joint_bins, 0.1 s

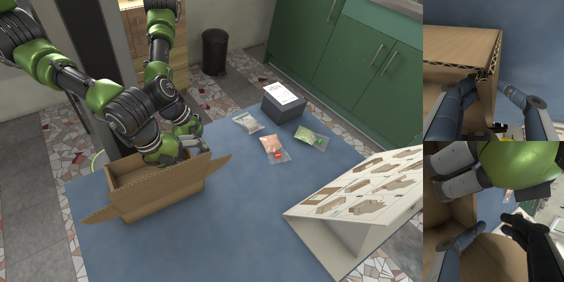R joints -26 9 79 5 -72 -62, 523 103 118, 18 78 -60, -12 62 77, 25, tips 0 -21 145, 12 20 146, -12 20 147. L joints -28 -5 85 -41 -77 -51, 475 100 36, 39 -15 -91, 12 99 -11, 8, tips 0 12 143, 12 -13 145, -12 -12 145. Torso joints 759. Base. Camera 852 -83 640, -53 36 -77, 53 85 3

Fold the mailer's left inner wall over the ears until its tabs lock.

128 128 128 128 128 128 50 128 128 128 128 128 128 128 128 128 128 128 128 128 128 128 0 128 128 128 128 129 128 128 129 127 128 128 128 128
